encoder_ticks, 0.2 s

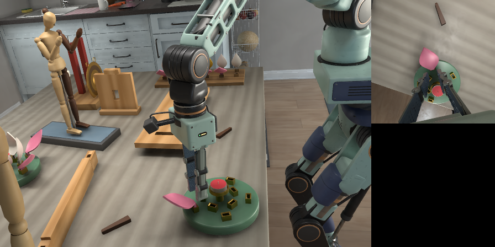R joints -42 56 17 68 -17 57 26, 426 496 88, 1 2 -100, 58 -82 -1, 27. Torso joints 374. Base. Camera 297 1102 564, 20 -87 -46, -98 -17 -10
1571,2687,2247,2818,1851,2699,2343,27,374,0,0,2048

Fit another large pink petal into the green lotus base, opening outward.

1583,2632,2256,2826,1863,2746,2329,28,375,0,0,2048
